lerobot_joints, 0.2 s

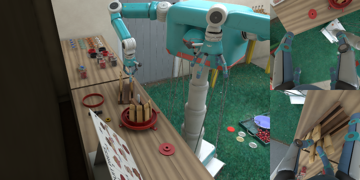R joints 65 77 -93 129 -106 71 -67, 292 -339 979, -11 -11 -99, 72 -69 0, 14, tips 0 -13 123, 96 0 109, 0 14 123, -96 0 109. L joints 87 68 -62 114 -74 99 -23, 400 242 1244, 1 0 -100, 0 -100 0, 126, tips 0 73 123, 73 0 123, 0 -73 123, -73 0 123. Torso joints 601. Base. Camera 1166 615 1664, -58 -61 -53, -71 70 -3
{"right_j1.pos": 65.2, "right_j2.pos": 76.7, "right_j3.pos": -93.1, "right_j4.pos": 129.3, "right_j5.pos": -106.2, "right_j6.pos": 71.0, "right_j7.pos": -67.2, "right_grip.pos": 11, "right_thumb_x.pos": 0.0, "right_thumb_y.pos": -13.4, "right_thumb_z.pos": 122.8, "right_index_x.pos": 96.0, "right_index_y.pos": 0.0, "right_index_z.pos": 108.7, "right_middle_x.pos": 0.0, "right_middle_y.pos": 13.7, "right_middle_z.pos": 123.1, "right_ring_x.pos": -95.8, "right_ring_y.pos": 0.0, "right_ring_z.pos": 108.6, "left_j1.pos": 87.4, "left_j2.pos": 67.8, "left_j3.pos": -62.0, "left_j4.pos": 113.7, "left_j5.pos": -74.0, "left_j6.pos": 98.7, "left_j7.pos": -23.3, "left_grip.pos": 100, "left_thumb_x.pos": 0.0, "left_thumb_y.pos": 72.7, "left_thumb_z.pos": 123.1, "left_index_x.pos": 72.8, "left_index_y.pos": 0.0, "left_index_z.pos": 123.1, "left_middle_x.pos": 0.0, "left_middle_y.pos": -72.8, "left_middle_z.pos": 123.1, "left_ring_x.pos": -72.8, "left_ring_y.pos": 0.0, "left_ring_z.pos": 123.1, "t1.pos": 600.6, "forward.pos": 0.0, "left.pos": 0.0, "turn_left.pos": 0.0}

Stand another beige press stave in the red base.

{"right_j1.pos": 63.4, "right_j2.pos": 75.1, "right_j3.pos": -93.7, "right_j4.pos": 127.6, "right_j5.pos": -108.1, "right_j6.pos": 70.0, "right_j7.pos": -66.6, "right_grip.pos": 14, "right_thumb_x.pos": 0.0, "right_thumb_y.pos": -15.4, "right_thumb_z.pos": 122.8, "right_index_x.pos": 96.1, "right_index_y.pos": 0.0, "right_index_z.pos": 108.6, "right_middle_x.pos": 0.0, "right_middle_y.pos": 15.7, "right_middle_z.pos": 123.1, "right_ring_x.pos": -95.3, "right_ring_y.pos": 0.0, "right_ring_z.pos": 108.9, "left_j1.pos": 87.4, "left_j2.pos": 67.8, "left_j3.pos": -62.0, "left_j4.pos": 113.6, "left_j5.pos": -74.0, "left_j6.pos": 98.7, "left_j7.pos": -23.3, "left_grip.pos": 100, "left_thumb_x.pos": 0.0, "left_thumb_y.pos": 72.7, "left_thumb_z.pos": 123.1, "left_index_x.pos": 72.8, "left_index_y.pos": 0.0, "left_index_z.pos": 123.1, "left_middle_x.pos": 0.0, "left_middle_y.pos": -72.8, "left_middle_z.pos": 123.1, "left_ring_x.pos": -72.8, "left_ring_y.pos": 0.0, "left_ring_z.pos": 123.1, "t1.pos": 600.5, "forward.pos": 0.2, "left.pos": 0.0, "turn_left.pos": 0.0}
